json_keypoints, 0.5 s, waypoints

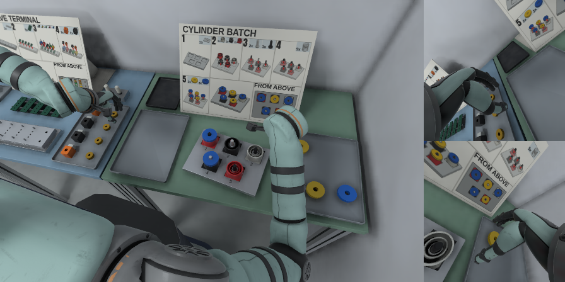R 484 -333 82, -1 0 -100, 96 -27 -1, 76, tips 13 -5 105, 20 84 106, 5 84 105. L 403 180 131, 0 0 -100, -96 -27 0, 36, tips 13 -15 104, 20 -64 105, 6 -64 105. Base. Camera 74 -296 661, 50 24 -83, 32 -94 -8
{"right": {"points": [485.9, -333.6, 202.0, 438.0, -320.3, 82.6, 530.8, -346.5, 81.4], "thumb": [12.8, -5.1, 104.7], "index": [20.2, 83.9, 105.6], "middle": [5.2, 84.1, 105.1]}, "left": {"points": [402.7, 180.5, 250.9, 376.2, 172.8, 130.8, 430.3, 188.0, 131.0], "thumb": [12.7, -15.0, 104.2], "index": [19.9, -63.8, 105.1], "middle": [5.8, -63.8, 105.1]}, "base": [0.0, 0.0, 0.000]}

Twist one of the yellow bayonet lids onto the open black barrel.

{"right": {"points": [517.9, -394.5, 176.7, 471.1, -382.5, 56.8, 564.1, -406.5, 56.6], "thumb": [13.0, -5.0, 104.7]}, "left": {"points": [403.6, 180.4, 250.8, 376.5, 173.1, 130.9, 430.3, 187.5, 130.8], "thumb": [12.8, -14.7, 104.2], "index": [19.8, -63.3, 105.0], "middle": [5.8, -63.9, 105.1]}, "base": [0.1, 0.0, 0.000]}
